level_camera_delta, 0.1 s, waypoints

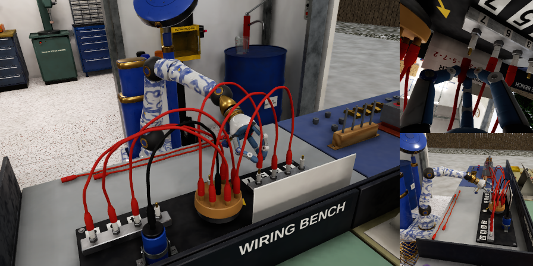R 161 466 760, 41 50 -76, 91 -13 40, 9, tips 0 -20 145, 7 5 143, -6 6 142. Base. Camera 592, -2 45 89, 100 4 0

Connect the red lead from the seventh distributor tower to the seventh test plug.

R500508500502501500496t499528483i500486496m508482489 B500500500
